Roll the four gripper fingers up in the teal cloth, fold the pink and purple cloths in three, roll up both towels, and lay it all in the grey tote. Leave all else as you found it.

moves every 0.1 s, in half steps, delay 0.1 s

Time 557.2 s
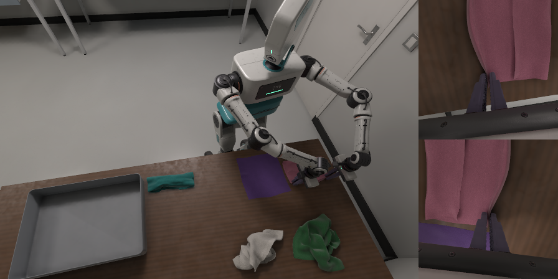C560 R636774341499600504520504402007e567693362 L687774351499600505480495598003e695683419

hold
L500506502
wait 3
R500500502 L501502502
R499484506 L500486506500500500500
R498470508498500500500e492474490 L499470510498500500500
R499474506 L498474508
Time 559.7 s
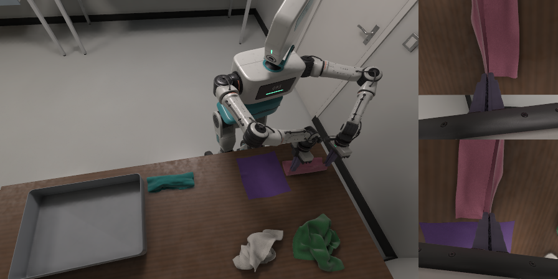C560 R632763358506595470517470406002e559677357 L683763367506595470483530594002e712673450

R494518532480500497500 L494520532480500497500
R495524530482500498500 L495528530482500498500
R495532528484500498500 L495532528484500498500
R496534526486500499500e531514516 L496534526486500499500
R498522516e520506511 L496522516
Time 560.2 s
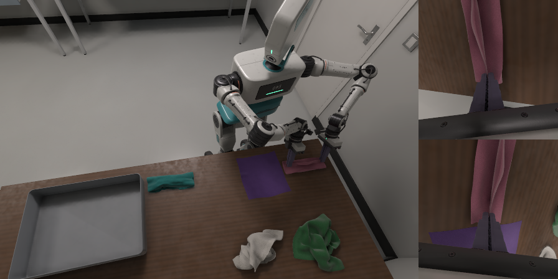C560 R630770366508589455516454413002e566680361 L682770375508589455484546587002e716679462

hold
hold
hold
hold
R500500500498500500510 L500498500500500500510
hold
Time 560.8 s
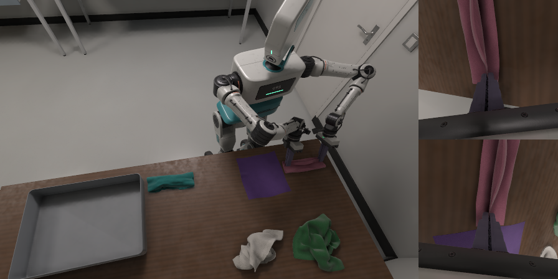C560 R630771367508588454516453413002e567680362 L681771376508588454484547587002e716680463

R500498500 L500498500
R500498502502500500511 L502498500500500498511
R498498508506500501500 L500498508504500499500
R498498516512500503500 L496500516512500503500
R496500524518500502500 L496500524517500504500
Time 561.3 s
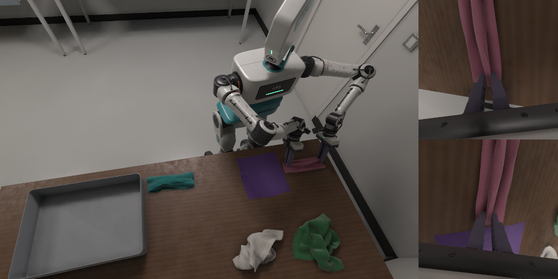C560 R630770368508590456516456412013e566680361 L681771377508590456484544588013e716679463

R495500528522500503506 L495500528522500503506
R493498529522500503500 L495498530524500504500
R495494530522500503505 L495494530524500504505
R495488530524500504500 L495488530522500503500
R495482528522500503506 L493482527522500503506
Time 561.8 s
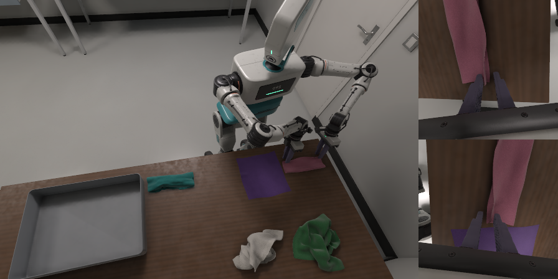C560 R628769376505597475517475405024e562681359 L680770385504597476482525595024e715676460

R495476528519500505500 L494474525520500503500
R496466526516500504506 L496466526516500504506
R496454524514500503500 L498454526514500503500
R497450522512500503500e492474498 L496450524512500501500
R497468514 L497468514508500500500
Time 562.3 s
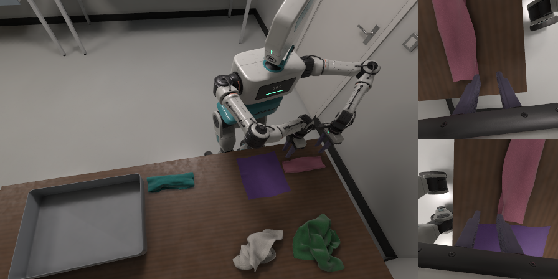C560 R627760383501600491518491402036e559678358 L679760392501600491482509598036e715672461

R499490504502500500500 L499490504
hold
hold
R458500496 L458500496
R417500487502498500500 L416502489e483480436
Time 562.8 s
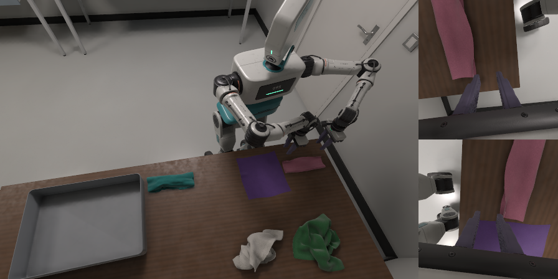C560 R626757384501600493518493402036e556677356 L678757393501600493482507598036e714671458

R399502483 L398500487502498500500e475480419
R399502483502498500503 L400500487502498500503e469482418
R401500485 L402502490501498502500e461488416
R401500485501498502500 L402500488501498502500e453486416
R401502485 L400500489e447494416
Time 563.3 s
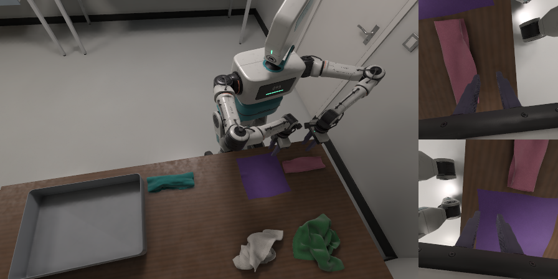C560 R599757380502600494519494402038e529675351 L650758390501600495480505598036e704666435

R401502485501498502500 L402500488502498500500e444496420
R401500485503498503500 L402500488e435498422
R401500483 L400500489500498502500e433500430
R401502485501498502500 L402502490500498502500e431500437
R408500487 L410502490501498502500
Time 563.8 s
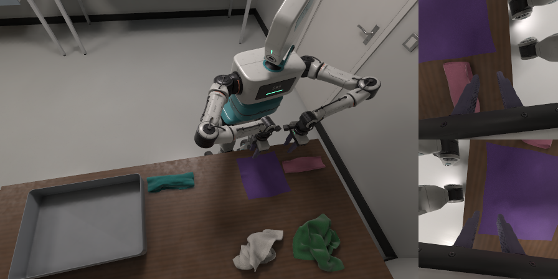C560 R571758376501600496521496402039e497676357 L623758387501600496478504598039e686665414

R444500492 L444500494
L482500498
hold
hold
R499534496500498500500 L498534500
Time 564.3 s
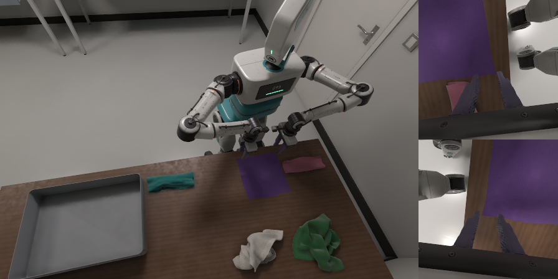C560 R562758374500600496522496402039e489677360 L613758385501600497478503597039e680666409

R500566492 L496566499
R502566490 L499566498500498500500
R503550495 L499550498
R500534498 L498534500e492514492
R500522498 L500524500
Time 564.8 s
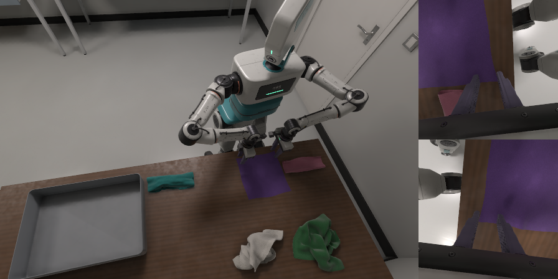C560 R562772373500600496523496403039e491684359 L612772385501600497477503597039e678674406

R500514500 L500514498
R500510500 L500510500
hold
R500506500
R500506500500500500496 L500506500500500500496
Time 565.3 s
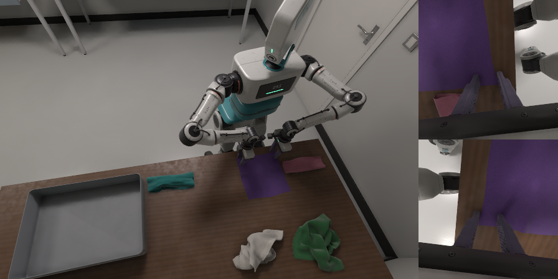C560 R562774373500600496523496403039e492684359 L612774385501600497477503597039e677675406

hold
R500506500500500498500
hold
hold
hold
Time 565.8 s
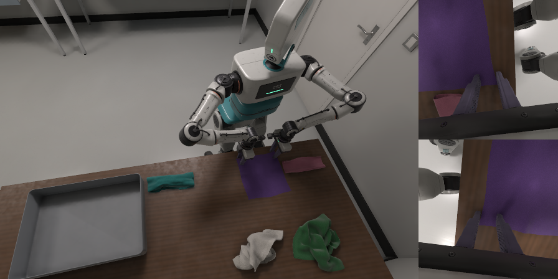C560 R562774373501600497523497403035e492685359 L612774385501600497477503597035e677675406

R500506498500500500495 L500506498498500500494
hold
R501504496498500500494 L500506498498500500495
hold
R500504498499500498495 L502506499500500500495
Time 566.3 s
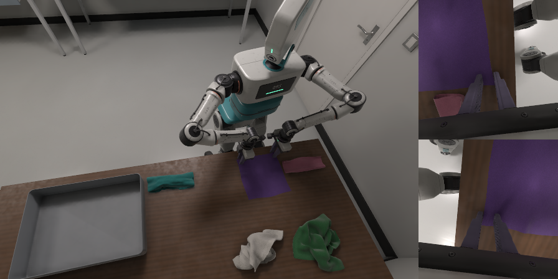C560 R562774373500600496523496403024e492685359 L612774385501600496477504597025e677675406

hold
R500504498498500500493 L502506499498500501494
R500504498500500500495
hold
hold
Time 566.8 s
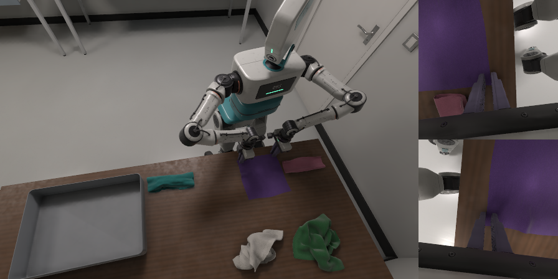C560 R562774373501600496523496403013e492685359 L612774385501600496477504597014e677675406

R500504498498500500495 L502506499500500500493
L502506499500500500493
L500506498500500500504
hold
R500504500502500500495 L500506498500500500495
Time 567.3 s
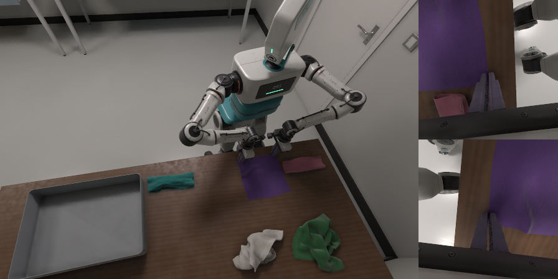C560 R562774373501600495523495403006e492685359 L612774385501600496477505597006e677675406

hold
hold
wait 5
R500500498 L502502500
R501484494 L503486497
R502468490 L502470492502500500500
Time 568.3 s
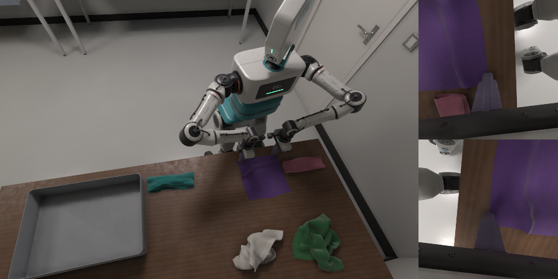C560 R562774373500600496523496403000e492684359 L612774385501600496477504597000e678674406

R501474494 L501474494
hold
hold
hold
R500502500502500499514 L500502498502500500514
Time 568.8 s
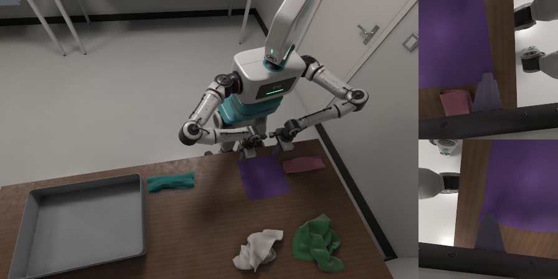C560 R562769371500600496523496403000e491682359 L613770384500600496477504597000e678672407

R500504500502500499528 L501504496502500500528
R498506500502500500500 L500506498
R498508500501500502540 L500508498502500500534
R500508500502500500540 L500508498
R500508500502500500527 L500508500
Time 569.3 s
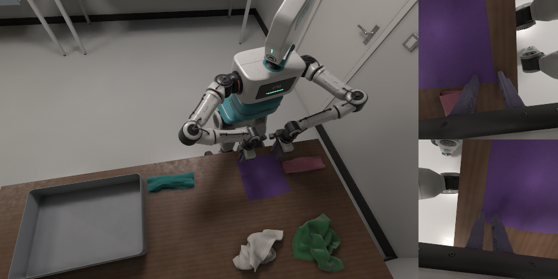C560 R562771371500600498523498403036e491683359 L613771383500600498477502597042e678674406

R500512500 L498512500
R500514500 L500514500
R500514500 L500514500
R500512500 L500512500
hold
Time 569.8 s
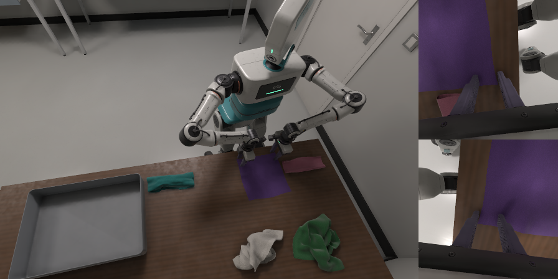C560 R562774371500600498523499403042e492685359 L613774383500600498477502597042e678676406

R500504500
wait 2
R500504500500500500494 L500506500502500500494
R500504500500500500490 L500506500500500500489
hold
R500504500500500500490 L500506500500500500484
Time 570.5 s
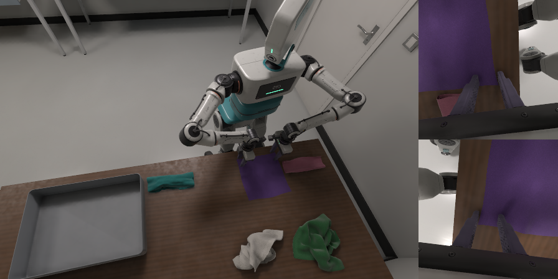C560 R562774371500600498523498403041e492685359 L613774383500600497477503597042e678676406

R500504500500500500490
hold
hold
hold
R500504502502500500494 L501506504502500500490
R500504502500500500490 L501506504502500500490
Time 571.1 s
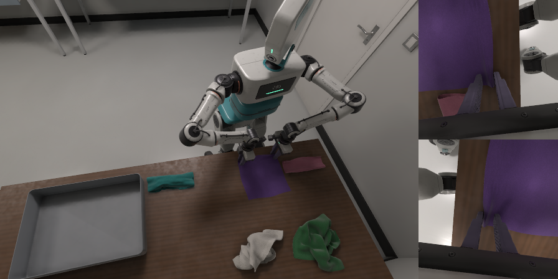C560 R562774371500600497523497403018e492685359 L613774383501600497477503597017e677676406

R499504504500500500493 L501506504502500500495
hold
hold
R498504501502500500496 L501506502500502500496
hold
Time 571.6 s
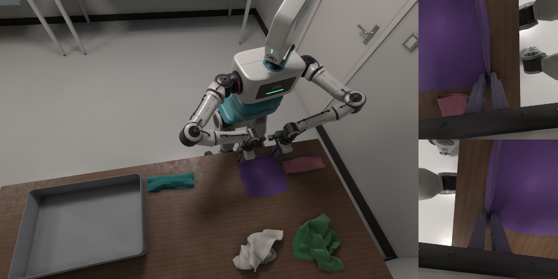C560 R562774371500600497523497403006e492685359 L613774383500600497477503597007e678676406

L501506502502500500500
hold
hold
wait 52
R498500500 L500502500
R499484496e498486500 L501486496
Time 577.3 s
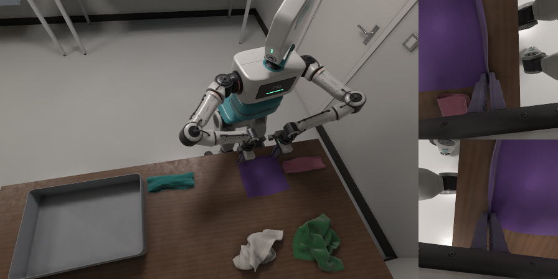C560 R562774371500600497523497403004e492685359 L613774383500600497477503597006e678676406

R502470492502500500495e496476499 L502470492502500499495e503476505
R501476494 L503474495
R500490498
hold
hold
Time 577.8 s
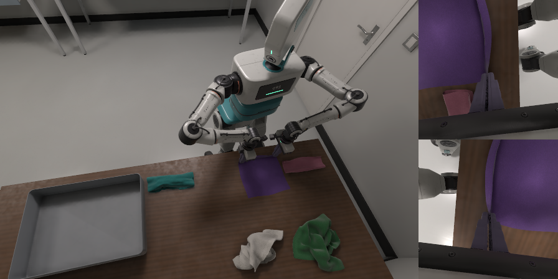C560 R562769370500600498523498403002e491682359 L613770382501600498477502597002e678673406

hold
hold
R499486489504500501500 L498484491503500503500
R499470479508500502500 L500470484508500502500
R500470475512500503500 L502470478512500503500
R502480474514500503500 L502480474514500503500
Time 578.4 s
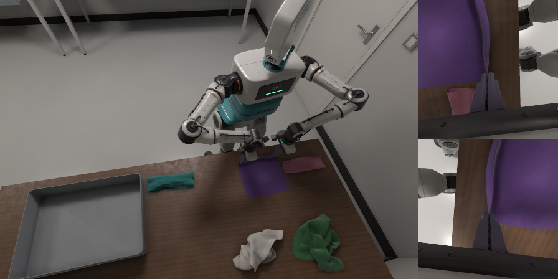C560 R562765367499600504523504403002e490679360 L613765379499600504477496597002e678672407

R506488467516500504500 L506490467516500504500
R508494461517500504500 L509496463518500502500
R508498461519500505500 L510498461517500504500
R510500461520500503500 L510500461519500505500
R509506465518500502500 L509504463517500504500
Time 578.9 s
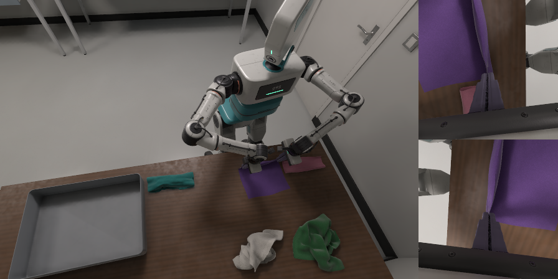C560 R564763357495598521522522405002e496680357 L615763369495598521478479595002e673678403

R508512469516500504500 L506512468516500504500
R507520473514500503500 L505520472516500504500
R506526475512500503500 L507526473514500501500
R504534474512500503500e533516490 L506534475510500501500
R504536476508500502500 L505538479508500502500
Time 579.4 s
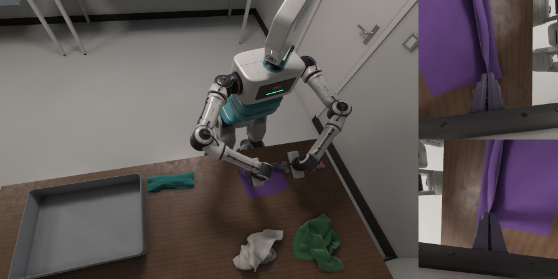C560 R566769349492593535522536409002e505684353 L617769361492593535479464591002e662687399

R503524486504500501500 L503524486
L501508494
R500500500
hold
hold
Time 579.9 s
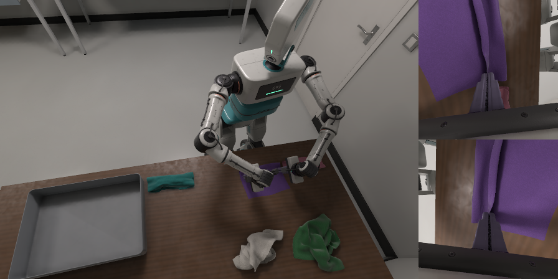C560 R567772347492593536521537410002e507686353 L618772359491593536479463590002e659690398

hold
R500498500500500500510 L500498500500500500510
hold
R500498500 L500498500
R500498500
L500498500
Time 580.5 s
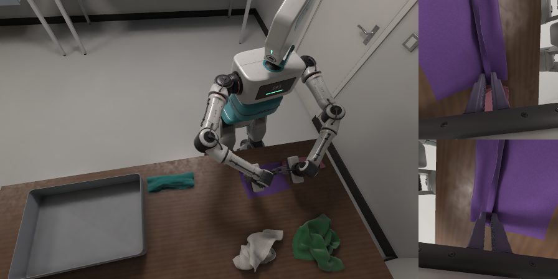C560 R567772347492593536522537410012e507686353 L618772359491593536479463590012e659690398

R500500498
R502500492494500500500 L501500494494500499500
R503502486486500499503 L503502486486500497500
R505502479479500495500 L508502477479500495503e520478503
R505502470473500493506 L508502469475500494506e519470505
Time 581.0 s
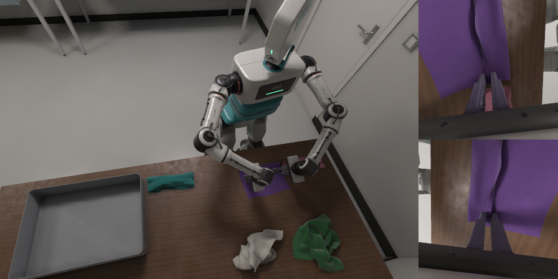C560 R567772344493596527522528407015e506685353 L618772356494596527478472593012e662687399

R508498461473500493500 L507500463473500493500
R511494457475500494510 L508494459474500496516
R511484455479500495500 L511484457478500497500
R511472455484500496507e498480501 L511472455484500496507
R510466459488500497500e504480499 L509466457488500497500
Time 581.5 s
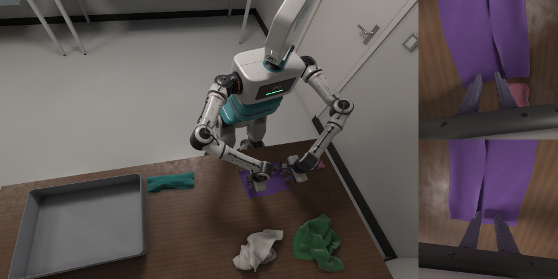C560 R570768333499600506523506403035e503681354 L621768345498600506477494597035e665681400

R512462462492500498507e509480498 L508462461492500498507
R512456462496500499500 L507456463
R511456466498500500500 L506458467498500500500
R505474481498500500500 L503474478
L502490492498500500500
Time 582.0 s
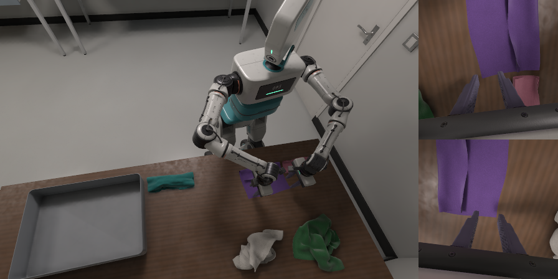C560 R573758324500600502523502403042e506677354 L623758336499600502477498597042e661678398

hold
L500500500
hold
R500500500
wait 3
R500532498500498500500 L498534501500498500500
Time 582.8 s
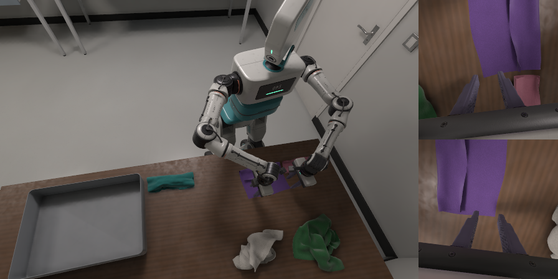C560 R573758324500600502523502403042e506677354 L623758336499600502477498597042e661677399

R501564496500496500500 L497564503500496500500
R500566498 L500566502500496500500
R500550498500498500500 L502550500e493520496
R500534500 L500534500e492514498
R498524500 L500522500
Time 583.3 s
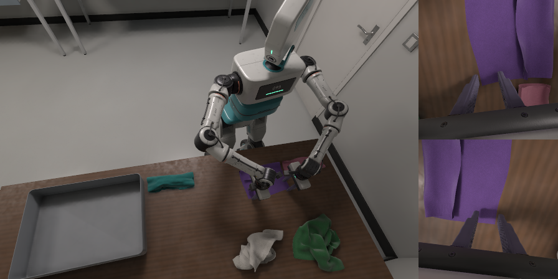C560 R573772324499600502525502403042e508684353 L623773336500600502475498597042e659685398

R500514500 L500514500
R500510500 L500510500
hold
hold
R500504500500500500494 L500506500500500500494
hold
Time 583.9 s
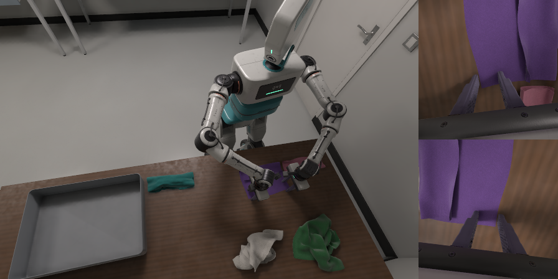C560 R573774323499600502525502403042e508685353 L622774336499600502475498597042e659686398

hold
hold
hold
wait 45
R500504498500500500492 L500506498500500500492
hold
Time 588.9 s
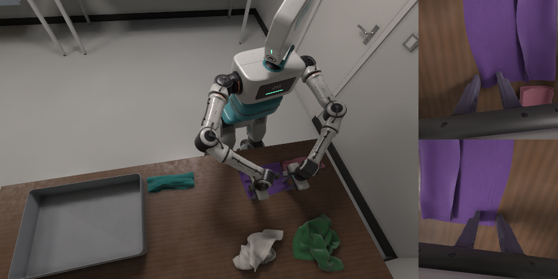C560 R573774323499600502525502403036e508685353 L622774337499600502475498597036e659686398

R500504500500500500490 L500506498500500500490
hold
R500504498500500500490 L500506500
R500504498500500500490 L500506500500500500490
L500506500500500500490
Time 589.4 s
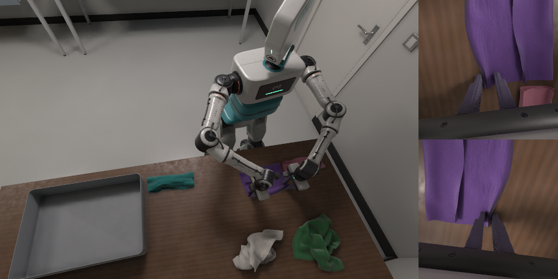C560 R573774323499600502526502403016e508685353 L622774337499600502475498597017e658686398

R498504500
R498504500500500500495 L500506498500500500494
hold
hold
hold
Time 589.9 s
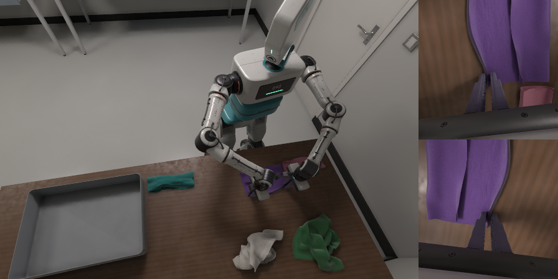C560 R573774323499600502526502403011e508685353 L622774336499600502475498597011e658686398

R500504500502500500496 L502506500500500500497
L502506500500500500497
hold
hold
R498504500500500500495 L500506502502500500495
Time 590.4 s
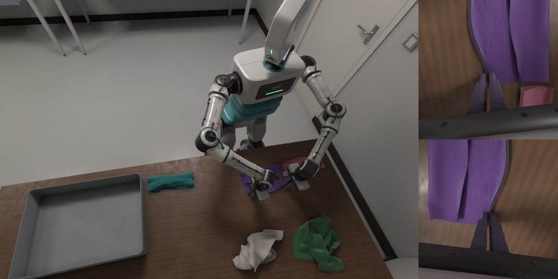C560 R573774323499600503526503403005e509685353 L622774336499600502475498597007e658686398

hold
L500506502500500500500
hold
hold
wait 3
R498494501 L499496504
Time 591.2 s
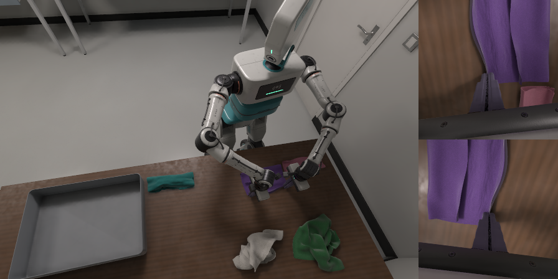C560 R573774323499600502526503403002e508685353 L622774336499600502474498597002e658686398

R496476507498502500500e489480501 L498478510500500500500
R498468508 L500470508
L501482504
hold
hold
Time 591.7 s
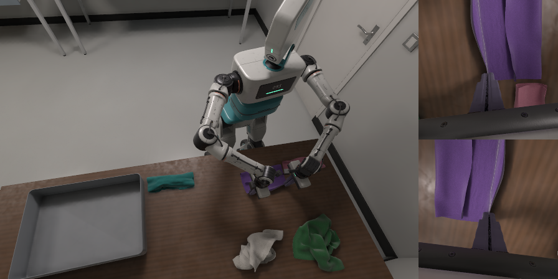C560 R572770325499600502525502403002e507682353 L622770338499600502474498597002e661683398

hold
hold
R498484508496500499500 L498484508496500499500
R496470516492500498500 L496470516492500498500
R497468522488500497500 L497468522488500497500
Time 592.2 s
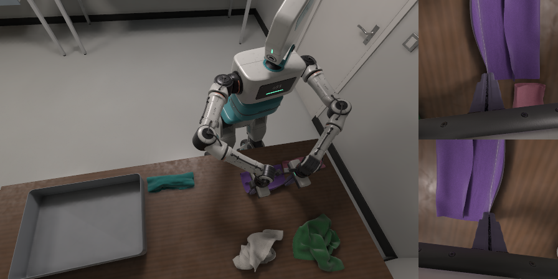C560 R572766326500600499525499403002e504680354 L622767339500600499474501597002e664680399

R496478526488500497500 L496478526486500497500
R492488531484500496500 L495486530484500496500
R489492534481500495500 L491490535483500494500e525464517
R490494539479500495500e465492516 L490494539479500493500e520458518
R488496540479500495500 L490498541479500495500e513464514
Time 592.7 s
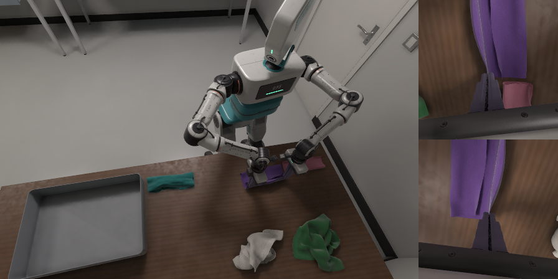C560 R570763335505598482525481405002e495678358 L620763348505598482475519595002e672670404

R491502537481500495500 L490502539481500495500
R492512533483500496500 L491510535483500496500
R492520531483498496500 L492520531483500496500
R493526529484498496500 L493526529484500496500
R493532527486500497500 L493532527487500495500
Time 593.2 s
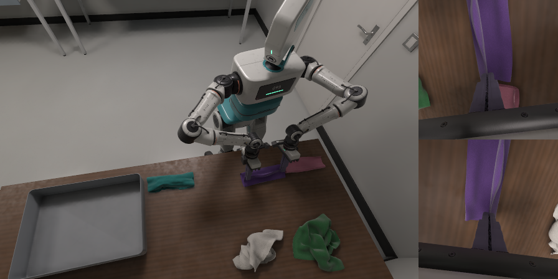C560 R568766344509593465524464410002e490680360 L617766357509593465476537590002e672666405

R492536525486500497500 L494536525489500495500
R496524516 L494524515492500498500
hold
hold
hold
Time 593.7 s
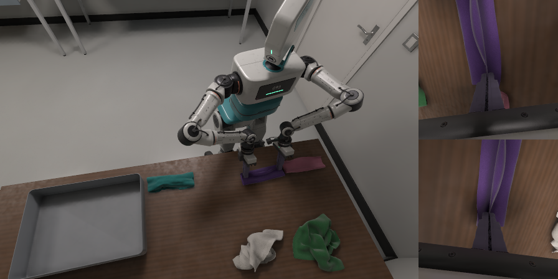C560 R567771348511591459524458412002e490685360 L616771361511591459477542588002e670669403

hold
hold
hold
L502498500
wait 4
R500498500498502500510 L500500500500500500510
L500498500
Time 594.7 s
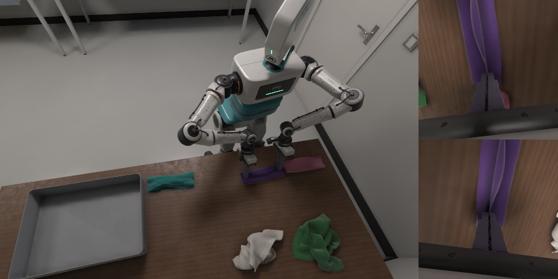C560 R567771348511591459523458412002e490685359 L616771361511591459477542588002e671669403

R500498500500500500500
L500498500
R500498500
R500500502502500500500
R496500507506500501500 L498502508506500501500
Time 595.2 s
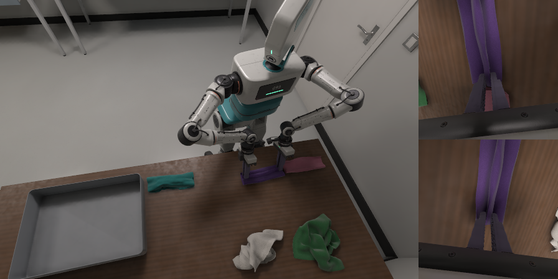C560 R567770348511591459523458412012e490684359 L616770361511591459477542588012e671669404

R494502515512500503500 L496502516514500503503
R494502523519500505503 L494502523519500505500
R495502528523500506504 L493502527521500505504e505494503
R493502527521500505500 L493502527521500505500
R494500525519500505506 L492500523519500505500
